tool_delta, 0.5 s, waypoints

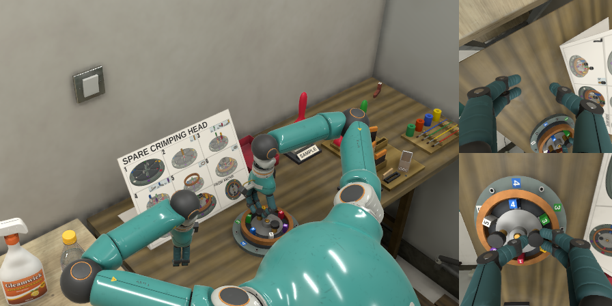R 113 1304 1362, 0 100 0, -66 0 75, 17, tips 0 -19 145, 12 15 146, -12 16 147. L -113 1274 1179, -11 95 28, -14 -29 95, 45, tips 0 31 145, 12 -31 146, -12 -31 146. Base. Camera 2172, 1 63 78, 100 -2 0

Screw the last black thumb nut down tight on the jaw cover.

R500500500500500509484t500530484i500479489m500475488 L500500500500500500501t500500500i500499500m500500500
